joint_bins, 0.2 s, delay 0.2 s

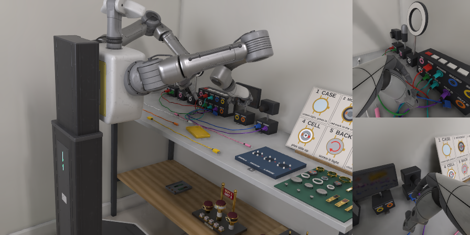R joints 102 64 -103 118 -133 64 -31, 646 -178 146, 40 42 -81, 72 -70 0, 22, tips 15 24 122, 17 77 124, 7 47 80, -11 44 71. L joints 107 40 -112 108 -122 81 -1, 642 135 95, 54 -19 -82, -35 -94 -1, 7, tips 17 -34 122, 18 -67 124, 7 -47 80, -11 -43 72. Torso joints 636. Base. Camera -718 -1358 655, 60 73 -32, 78 -62 6

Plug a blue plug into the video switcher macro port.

128 128 128 128 128 128 128 54 128 128 128 128 128 128 128 128 128 128 128 128 126 125 128 127 126 127 128 18 128 128 128 128 128 128 128 128 128 128 128 128 128 128 128 128
